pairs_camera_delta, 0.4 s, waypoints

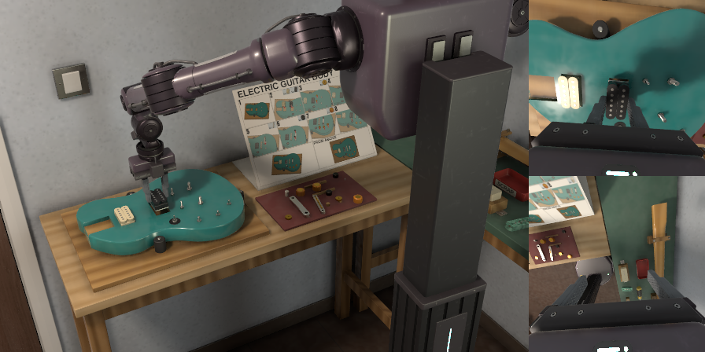R 509 -350 1748, 3 85 52, 93 -22 30, 110. L -285 49 1731, 3 85 52, 89 -26 37, 37. Base. Camera 1045, -3 -85 -52

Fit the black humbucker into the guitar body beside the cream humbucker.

R: position x=+0 y=+0 z=+0 rotation rx=+0.1 ry=+0.0 rz=+0.0 | L: position x=+2 y=+0 z=+1 grip=-37 | base forward=+0 left=+0 turn_left=+0.0
